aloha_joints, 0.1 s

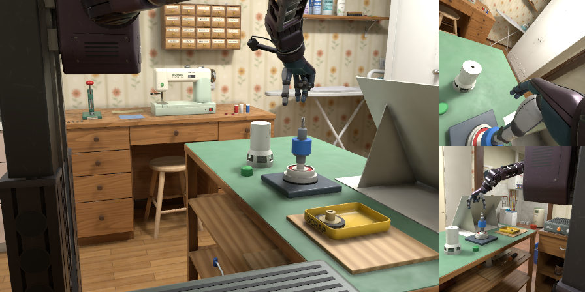R joints 103 36 -116 113 64 -41 50, 488 -24 211, 0 0 -100, 74 67 0, 72, tips 13 -3 105, 20 82 106, 5 81 105, -8 34 55, -18 33 50. Torso joints 771. Base. Camera 93 -977 334, 21 95 -23, 98 -21 0
[1.802, 0.635, -2.023, 1.981, 1.110, -0.713, 0.870, 0.89, 0.013, -0.003, 0.105, 0.020, 0.082, 0.106, 0.005, 0.081, 0.105, -0.008, 0.034, 0.055, -0.018, 0.033, 0.050, 0.771, 0.000, 0.000, 0.000]

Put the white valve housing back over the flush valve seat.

[1.787, 0.487, -2.046, 1.863, 1.355, -0.556, 0.475, 0.90, 0.013, -0.003, 0.105, 0.020, 0.083, 0.105, 0.005, 0.081, 0.105, -0.008, 0.034, 0.054, -0.018, 0.033, 0.050, 0.771, 0.000, 0.000, 0.000]
